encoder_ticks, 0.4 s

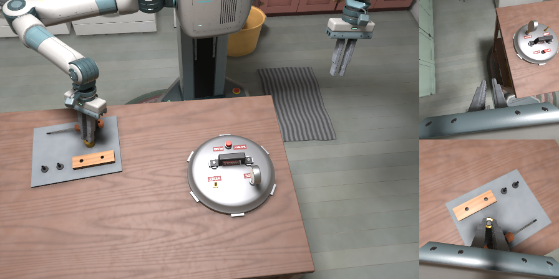R joints 82 89 -83 127 -110 85 77, 469 -536 54, 27 -21 -94, -61 -80 0, 16. L joints 126 65 -100 126 -79 84 53, 517 308 250, 34 -11 -93, -16 -99 6, 18. Torso joints 574. Base. Camera 1210 -301 1109, -52 14 -85, 22 97 3
2982,3055,1107,3496,796,3015,2923,16,3487,2787,905,3481,1149,3002,2649,18,574,0,0,2048

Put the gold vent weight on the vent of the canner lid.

3030,3036,1165,3491,861,3096,2898,0,3487,2787,905,3481,1149,3002,2649,18,574,0,0,2048
